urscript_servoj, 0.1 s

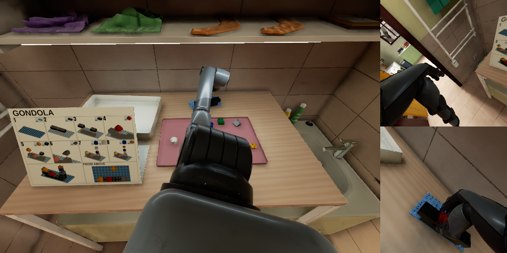R joints 14 41 85 66 9 -75 -30, 194 -848 47, 2 1 -100, 58 -81 0, 26, tips 17 25 123, 25 68 124, 6 67 124, -14 42 56. L joints 73 58 -46 123 64 -98 72, 552 87 349, 0 0 -100, -100 0 0, 96, tips 17 13 122, 29 -106 123, 6 -107 125, -18 -107 121. Torso joints 676. Base. Head -75 45. Camera 72 -79 594, 19 -69 -70, -96 -27 0
servoj([0.2422, 0.7097, 1.4795, 1.1452, 0.1616, -1.3165, -0.5183]) # right
rq_move(187) # right
set_thumb([0.017, 0.025, 0.123]) # right
set_index([0.025, 0.068, 0.124]) # right
set_middle([0.006, 0.067, 0.124]) # right
set_ring([-0.014, 0.042, 0.056]) # right
servoj([1.2824, 1.0177, -0.8015, 2.1406, 1.1176, -1.7151, 1.2561]) # left
rq_move(0) # left
set_thumb([0.017, 0.013, 0.122]) # left
set_index([0.029, -0.106, 0.123]) # left
set_middle([0.006, -0.107, 0.125]) # left
set_ring([-0.018, -0.107, 0.121]) # left
set_torso([0.676])
set_base([0.000, 0.000, 0.0000])
set_head([-1.3019, 0.7791])

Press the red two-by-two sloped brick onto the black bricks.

servoj([0.2382, 0.7058, 1.4841, 1.1502, 0.1642, -1.3195, -0.5218]) # right
rq_move(227) # right
set_thumb([0.020, 0.051, 0.114]) # right
set_index([0.024, 0.054, 0.121]) # right
set_middle([0.006, 0.053, 0.119]) # right
set_ring([-0.013, 0.042, 0.057]) # right
servoj([1.2839, 1.0162, -0.8024, 2.1402, 1.1174, -1.7162, 1.2570]) # left
set_base([0.000, 0.000, -0.0002])
